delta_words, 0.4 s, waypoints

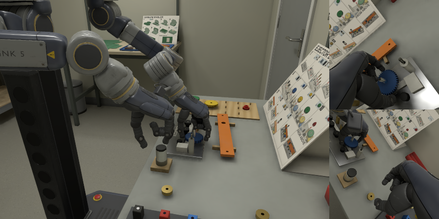R -28 289 466, 0 100 1, 96 0 29, 20, tips 15 22 124, 15 72 125, 6 43 74, -10 40 66, -21 39 59. L 84 394 658, -1 100 0, -97 -1 24, 38, tips 15 -10 125, 15 -84 126, 6 -43 74, -10 -41 63, -22 -40 58. Base. Camera 426, -1 42 91, 100 2 0

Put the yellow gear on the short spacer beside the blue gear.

R right 0 open 1t500500500i500500500m500500500r500500500l500500499 L right 17 up 37 away 45 ccw 1 open 4t501503500i500497500m500500499r500500502l501500501 B500500500
